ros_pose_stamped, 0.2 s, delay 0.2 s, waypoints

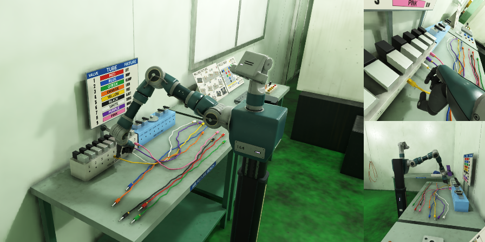R 156 -660 72, 10 -20 -98, -99 -15 -7, 13, tips 17 27 107, 17 66 108, 7 44 67, -10 41 59, -22 41 53. Base. Camera 1305 349 979, -79 -44 -42, -50 86 4
pose: {position: {x: 0.1558, y: -0.6599, z: 0.0720}, orientation: {x: 0.750, y: -0.652, z: 0.104, w: 0.041}}
gripper: {position: 0.0127}
thumb: {thumb_x: 0.0165, thumb_y: 0.0272, thumb_z: 0.1066}
index: {index_x: 0.0174, index_y: 0.0659, index_z: 0.1084}
middle: {middle_x: 0.0067, middle_y: 0.0439, middle_z: 0.0673}
ring: {ring_x: -0.0097, ring_y: 0.0410, ring_z: 0.0586}
little: {little_x: -0.0218, little_y: 0.0405, little_z: 0.0529}
base: {forward: 0.0000, left: 0.0000, turn_left: 0.000}

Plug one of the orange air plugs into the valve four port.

pose: {position: {x: 0.2062, y: -0.6074, z: 0.0820}, orientation: {x: 0.872, y: -0.479, z: 0.091, w: 0.033}}
gripper: {position: 0.0128}
thumb: {thumb_x: 0.0175, thumb_y: 0.0281, thumb_z: 0.1066}
index: {index_x: 0.0171, index_y: 0.0664, index_z: 0.1082}
middle: {middle_x: 0.0065, middle_y: 0.0436, middle_z: 0.0744}
ring: {ring_x: -0.0097, ring_y: 0.0403, ring_z: 0.0641}
little: {little_x: -0.0211, little_y: 0.0396, little_z: 0.0586}
base: {forward: 0.0000, left: -0.0005, turn_left: -0.001}
